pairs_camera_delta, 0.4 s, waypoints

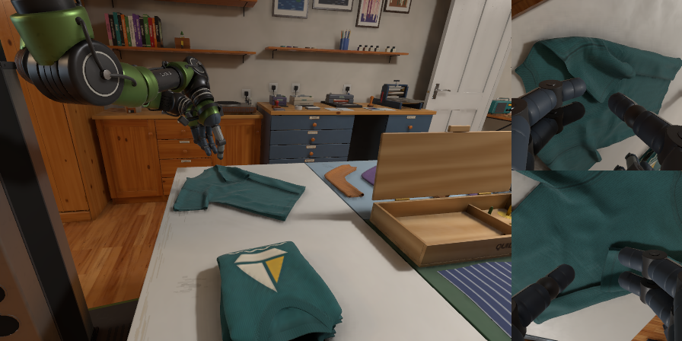R -123 -56 768, 12 90 42, -58 -28 76, 37, tips 0 -28 146, 12 27 146, -12 26 147. L -152 -95 902, 51 85 12, 79 -41 -46, 19, tips 0 19 146, 12 -18 146, -12 -17 146. Base. Camera 362, 3 -93 -37

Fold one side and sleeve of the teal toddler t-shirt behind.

R: position x=+11 y=+8 z=+19 rotation rx=+4.3 ry=+9.6 rz=+7.1 grip=-1 index index_x=+0 index_y=+0 index_z=+0 middle middle_x=+0 middle_y=+1 middle_z=+0 | L: position x=+0 y=+11 z=+4 rotation rx=+3.0 ry=+1.8 rz=+6.5 grip=-4 thumb thumb_x=+0 thumb_y=-4 thumb_z=-1 index index_x=+0 index_y=+2 index_z=+0 middle middle_x=+0 middle_y=+2 middle_z=+0 | base forward=+0 left=+0 turn_left=+0.0
